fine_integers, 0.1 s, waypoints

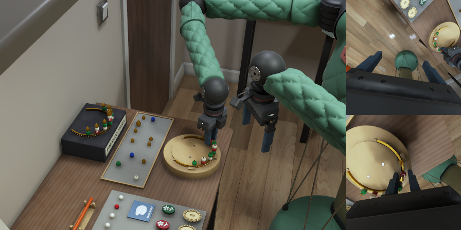R 603 -83 857, 0 0 -100, -85 -53 1, 25. L 608 206 1120, 0 0 -100, 0 -100 0, 110. Base. Camera 1145 1067 1948, -26 -74 -62, -95 31 3
60338,-8345,85680,27469,-15125,-29,2492,60763,20649,112046,-31412,-2,27,11000,0,0,0

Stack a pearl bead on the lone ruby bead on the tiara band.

60452,-8263,88020,27370,-15321,-21,2492,60765,20697,112034,-31402,10,2,11000,23,9,1
